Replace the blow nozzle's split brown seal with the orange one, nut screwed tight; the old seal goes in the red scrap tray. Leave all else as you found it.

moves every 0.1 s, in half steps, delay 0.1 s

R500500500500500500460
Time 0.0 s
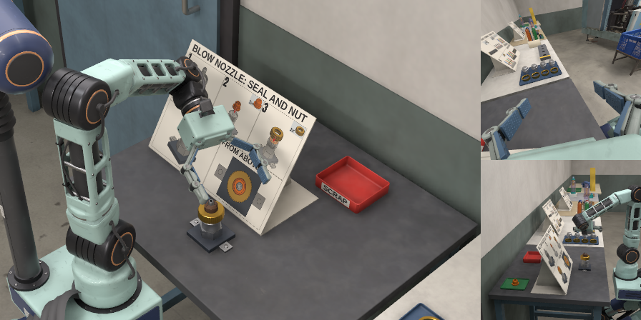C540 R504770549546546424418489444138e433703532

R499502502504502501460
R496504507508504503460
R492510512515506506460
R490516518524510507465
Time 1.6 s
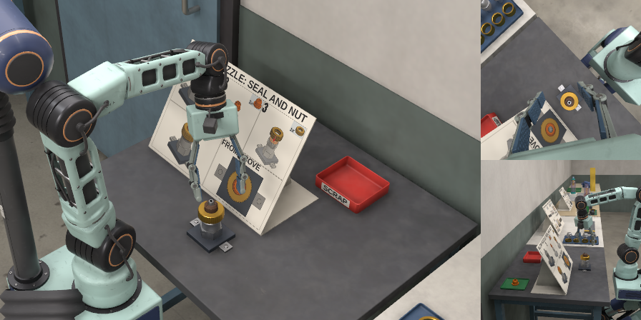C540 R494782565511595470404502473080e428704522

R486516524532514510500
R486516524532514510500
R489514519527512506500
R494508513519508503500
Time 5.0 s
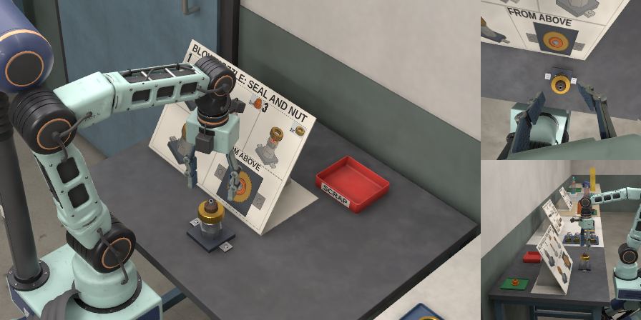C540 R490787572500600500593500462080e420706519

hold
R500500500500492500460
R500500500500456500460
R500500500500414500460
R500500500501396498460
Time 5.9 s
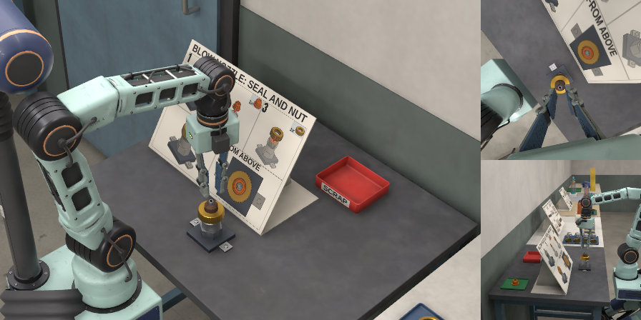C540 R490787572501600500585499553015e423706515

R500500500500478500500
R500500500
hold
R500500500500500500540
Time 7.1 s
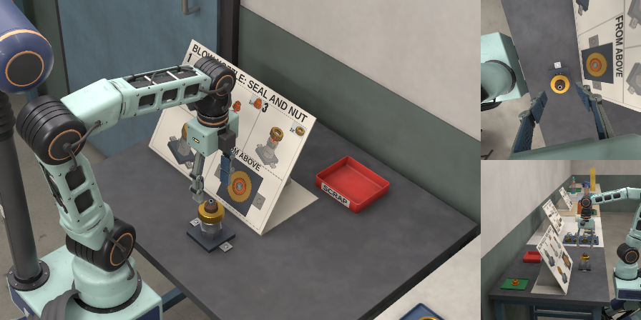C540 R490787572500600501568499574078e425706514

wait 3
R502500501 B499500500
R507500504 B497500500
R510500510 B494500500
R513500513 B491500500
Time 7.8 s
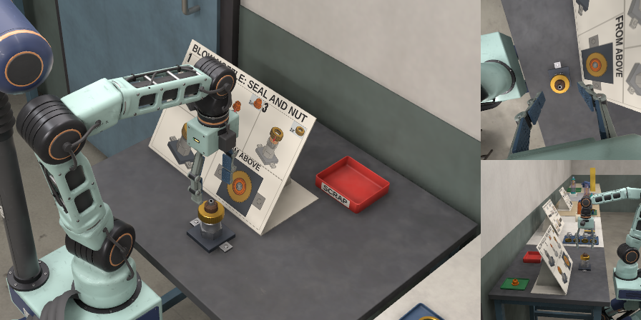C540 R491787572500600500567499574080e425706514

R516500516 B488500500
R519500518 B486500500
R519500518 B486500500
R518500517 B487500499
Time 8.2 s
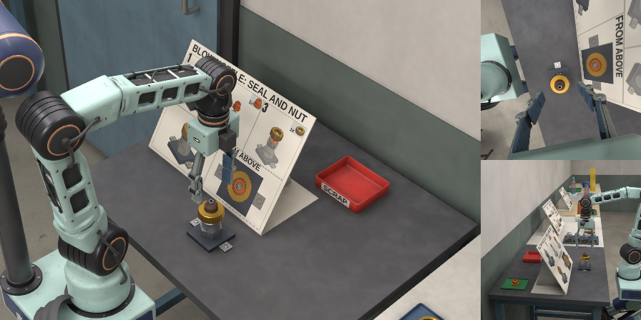C540 R491787572500600500567500574080e424705515

R516500516 B489500499
R515500513 B491500500
R509500508 B494500500
R505500503 B497500500
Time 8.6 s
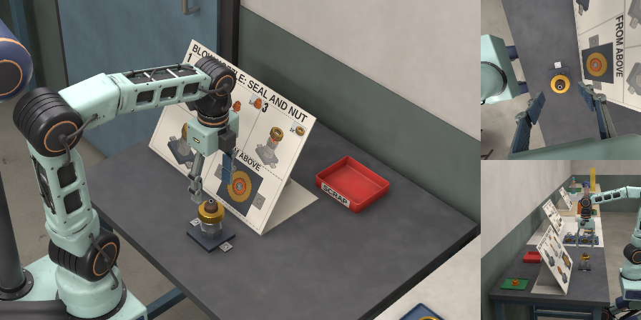C540 R490787571500600500567500574080e423704516

hold
hold
hold
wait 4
R500502500e502490501
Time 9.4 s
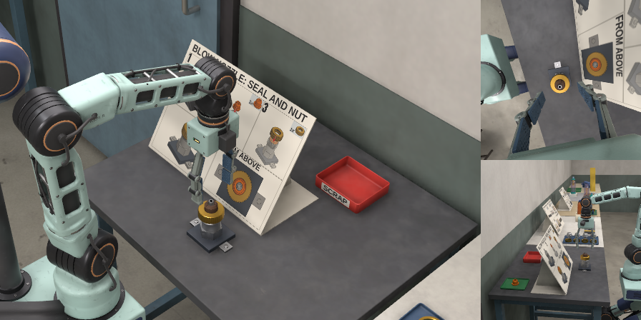C540 R491787571500600501567499574080e423704516

Re502484504
Re502482504
Re502482504
Re502478504
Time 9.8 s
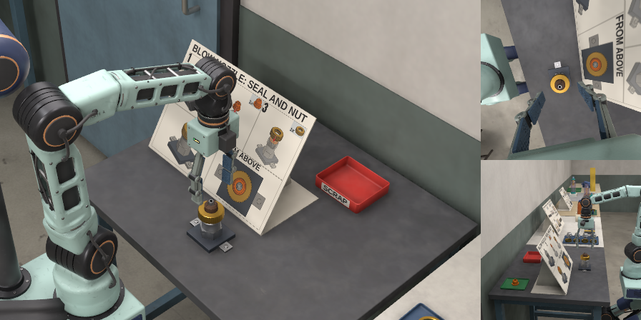C540 R491787571500600500567499574080e423701517

Re502476504
Re504474505
Re506470506
Re504468508
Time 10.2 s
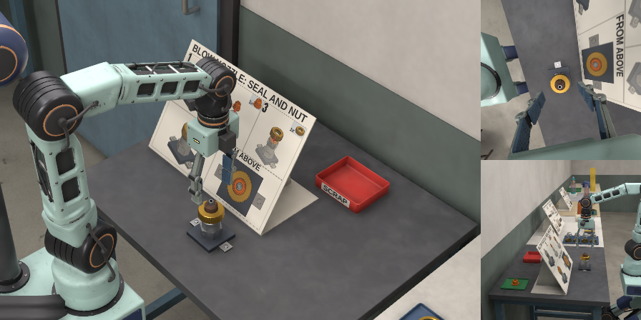C540 R491787571500600500567500574080e424696518

Re506466509
Re506464509
Re507460512
Re510458514
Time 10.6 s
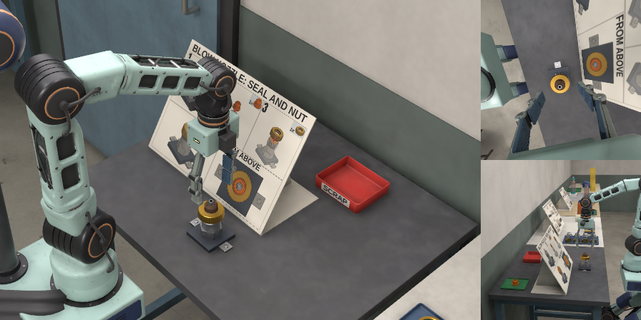C540 R491787571500600500567500574080e425688520

Re510456514
Re510458517
Re509458518
Re512460518
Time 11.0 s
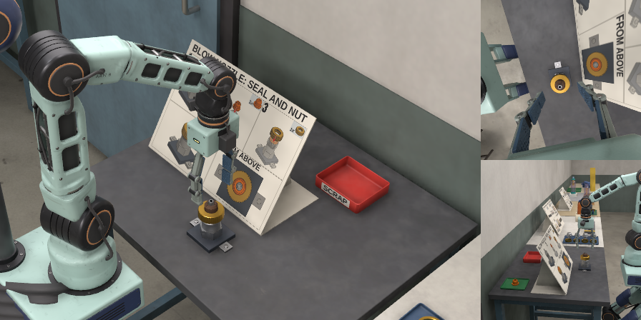C540 R491787571500600500567500574080e427679523

Re512460518
Re513460521
Re514460522
Re516460523
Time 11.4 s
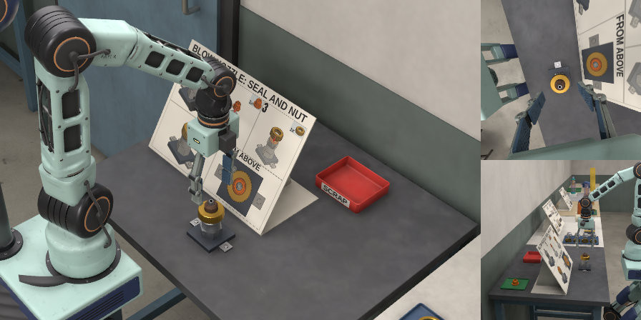C540 R491787571500600500567500574080e430670528

Re515460524
Re516460526
Re517462528
Re518464527
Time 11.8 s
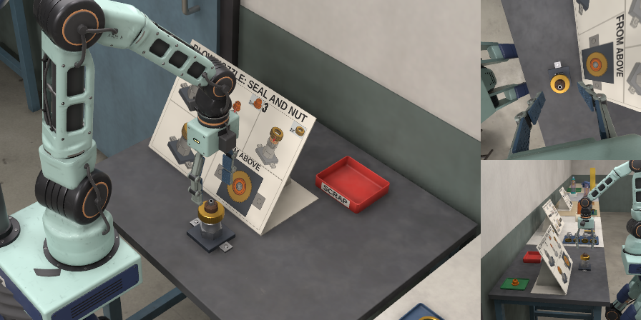C540 R490787572500600500567500574080e434662533

Re518464527
Re519466530
Re519466530
Re520468531
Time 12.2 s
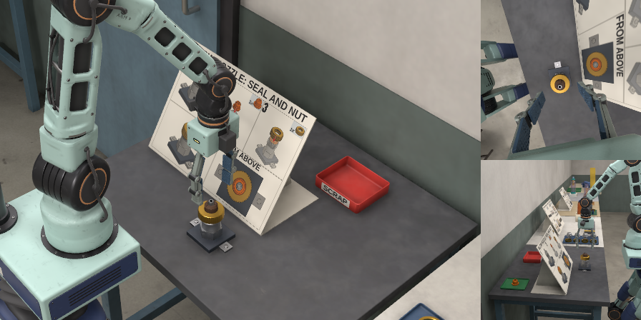C540 R491787571500600500567500574080e438654540

Re521468529
Re523470530
R500498500e523470530
Re526472530
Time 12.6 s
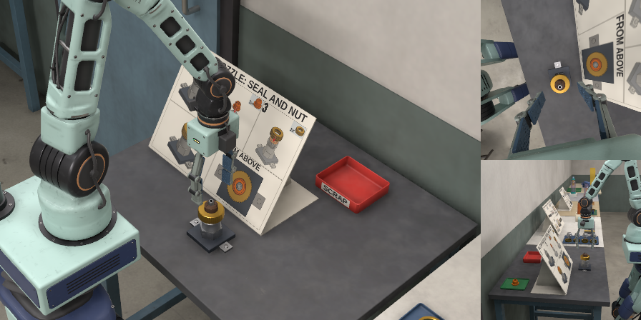C540 R491787572500600500567500574080e443647547

Re525474527
Re522478522
Re518484517
R500498500e515486513
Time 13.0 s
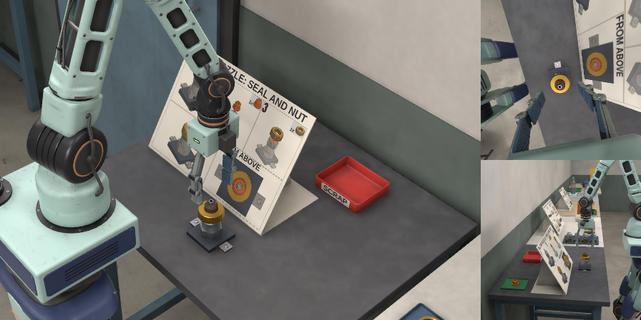C540 R490787572500600500567500574080e449642553

Re514486512
Re513488509
R500498500
Re507494504
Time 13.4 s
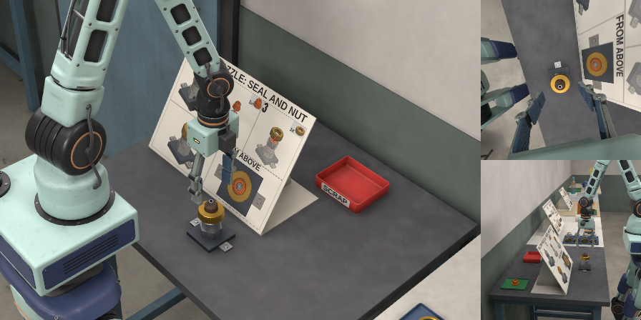C540 R490787572500600500567500574080e452639556

hold
hold
hold
hold
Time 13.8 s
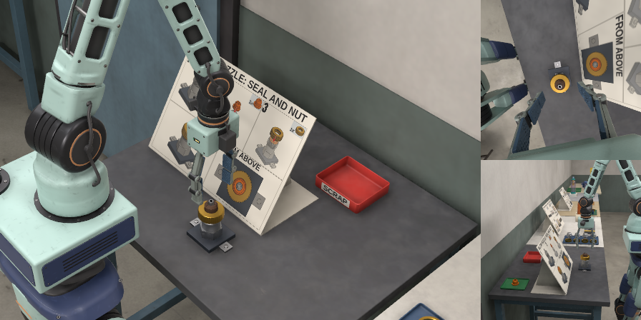C540 R491787572500600501567499574080e453639556

R498516499
R497538501
R497558501
R497566501
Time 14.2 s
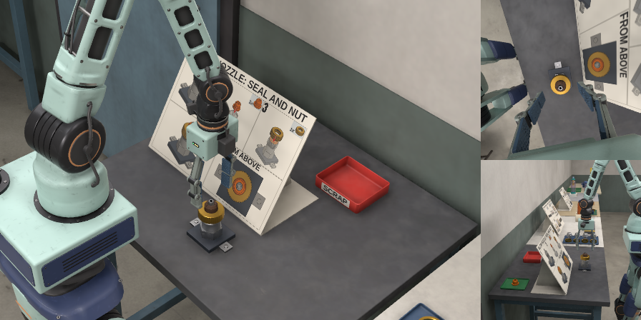C540 R490791571500600500567500574080e457641559

R499552502
R499530502
R500512500
hold
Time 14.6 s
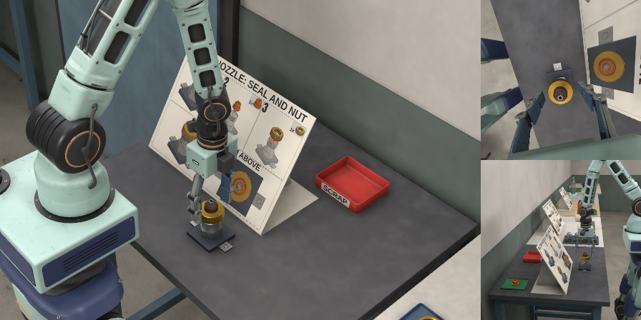C540 R490802572500600500567500574080e467648563

hold
R498498499500502500460
R498500499500502500460
R500500500500500500460
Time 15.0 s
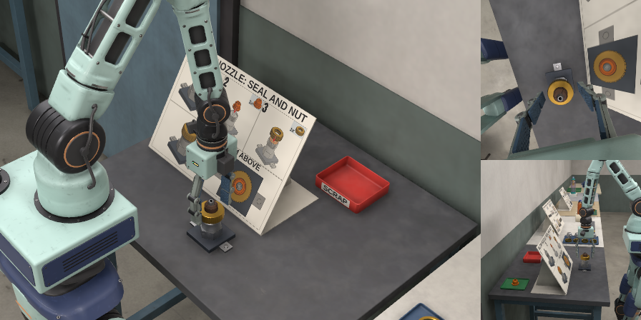C540 R490803572500600501567499574080e468648563

R500500500500500500460
R500500500500500500490
R502500501500500500490
R502500501500500500490
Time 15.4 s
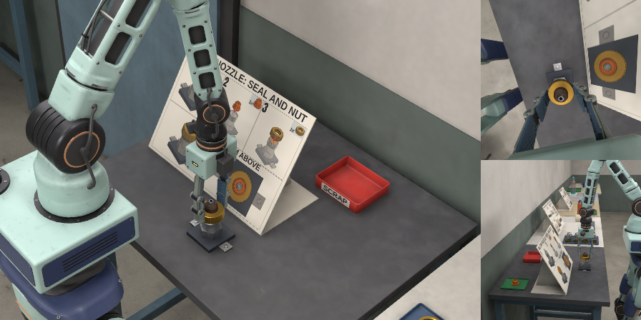C540 R490803572500600501568499574057e468648563

hold
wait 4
R502500501500454500500
R502500501501408498500
R502500501501392498500
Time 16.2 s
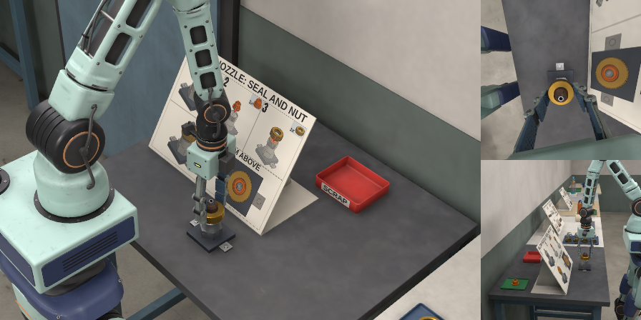C540 R490803572500600500549500587057e468648562

R502500501501388498500
R502500501501392498500
R502500501501392498500
R502500501502390501500
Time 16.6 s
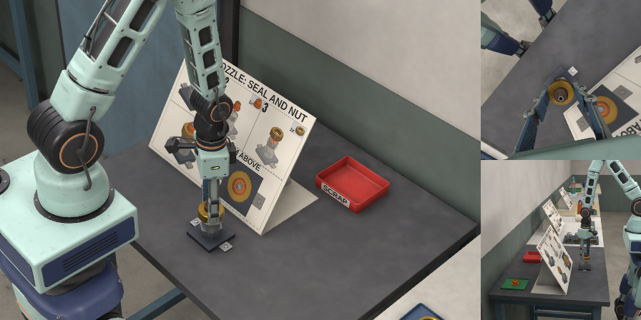C540 R490803572500600500479500598057e471648559

R502500501502390501500
R502500501503390499500
R502500501503390499500
R502500501502392501500
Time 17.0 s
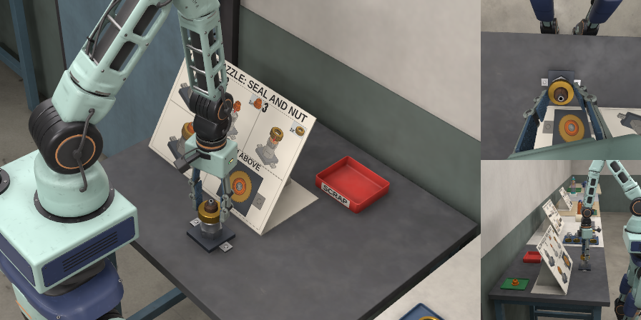C540 R490802572501600500409500540057e474648554

R502500501502392501500
R502500501502390501500
R502500501502392501500
R502500501500392500500
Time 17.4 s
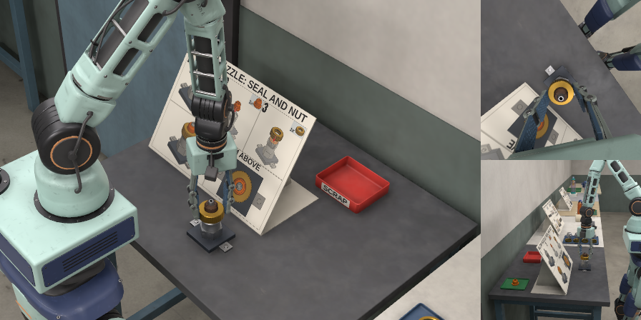C540 R490802572500600501408501460057e477648549

R500500500500392500500
R500500500502390501500
R500500500502392501500
R500500500500392500500
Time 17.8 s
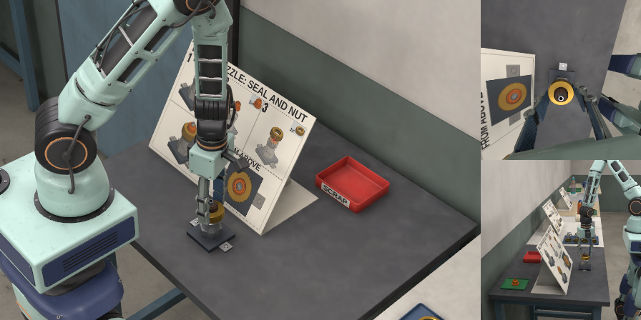C540 R490802572500600500458500409057e482650542

R500500500500390500500
R500500500500392500500
R500500500500390500500
R500500500500392500500
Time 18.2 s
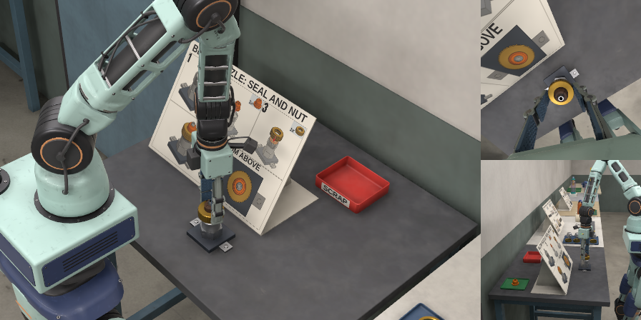C540 R490802572500600500547500412057e486653534

R500500500500392500500
R500500500502392501500e524518465
R501500498502400501500
R501500498502436501500
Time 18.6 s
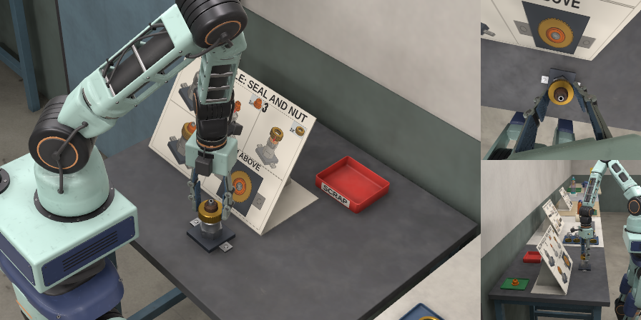C540 R490802572500600500596500473057e491656528

hold
R501500498500498500500
hold
hold
R501500498500502500515
R501500498500502500513
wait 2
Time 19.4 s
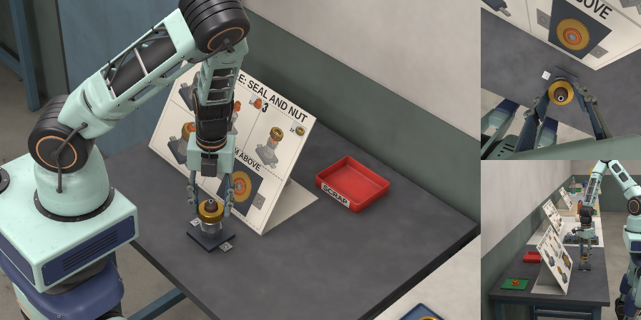C540 R490802572500600501600500493057e492657526

hold
hold
hold
hold
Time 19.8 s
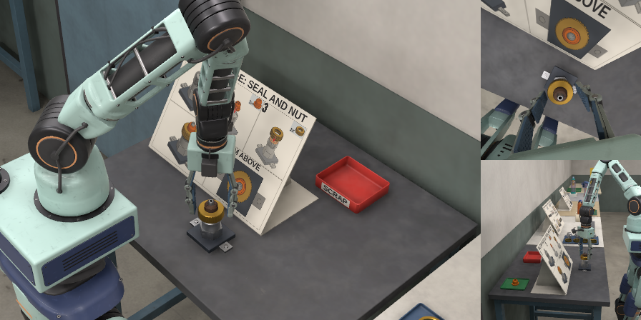C540 R490802572501600501600500492070e492657525

R500500500500508500500
R500500500500544500500
R499500502499586502500
R499500502499604502500e487488523
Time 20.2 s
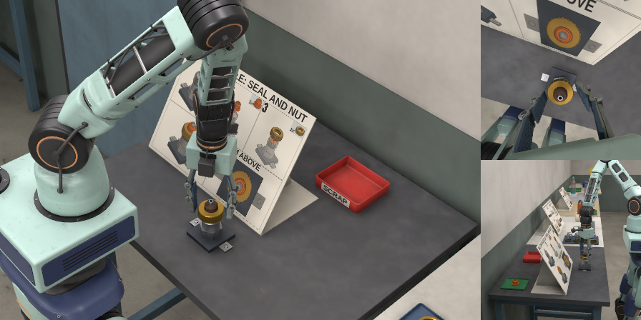C540 R490802572500600500595500470070e491656527

R500500500500608500500
R498500499500608500500
R500498500500608500500
R500500500500608500500
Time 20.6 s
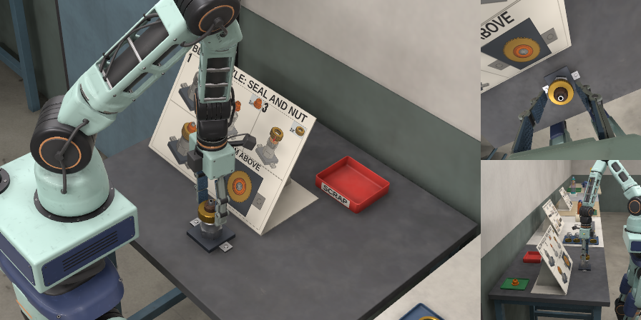C540 R490802572500600501543501410070e488653533

R500500500500606500500e483488529
R500500500500608500500
R500500500499606502500
R500500500499606502500
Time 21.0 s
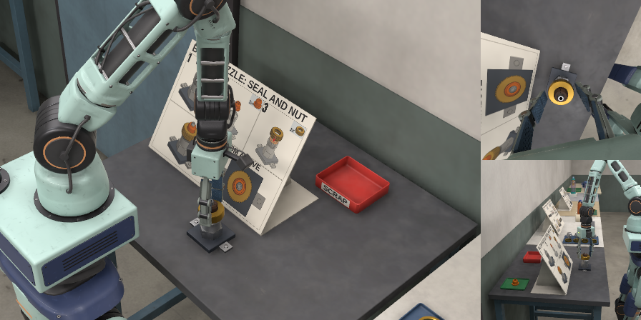C540 R490802572500600501463501407070e483650539

R500500500498608499500
R500500500498608499500
R500500500500606500500
R500500500500606500500
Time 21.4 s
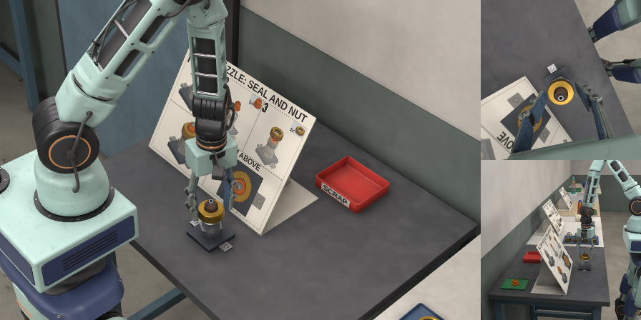C540 R490802572500600501407501464070e479648547

R500500500499606502500
R500500500499606502500
R500500500500608500500
R500500500500606500500
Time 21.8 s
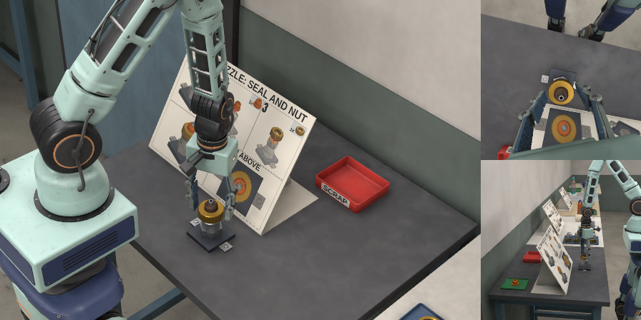C540 R490802572500600501410500543070e475648552

R500500500500606500500
R500500500500606500500
R499500502500606500500
R499500502499606502500
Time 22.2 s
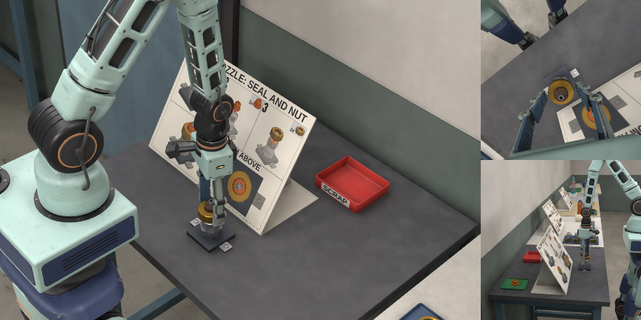C540 R490802572501600501470499595070e472647557

R500500500499606502500
R500500500500608500500
R500500500500606500500
R500500500500606500500
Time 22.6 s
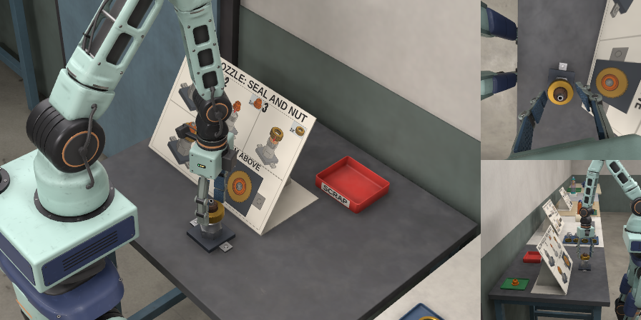C540 R490802572500600500540500592070e469647561

R500500500500606500500
R498500499500606500500
R500500500500606500500
R500500500499606502500
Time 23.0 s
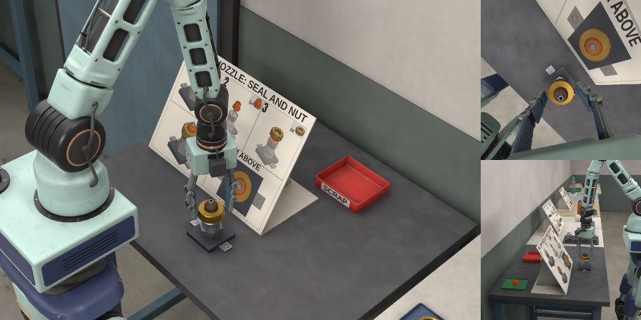C540 R490802572500600501597500524070e466648566

R502500501499606502500
R502500501500608500500e482506524
R500500500500600500500
R498500499500560500500
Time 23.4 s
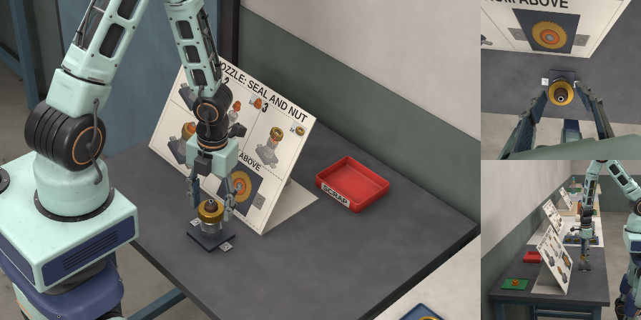C540 R490802572500600501584500446070e462649572

R499500502500520500500
hold
R500500500500498500460
R500500500500498500460
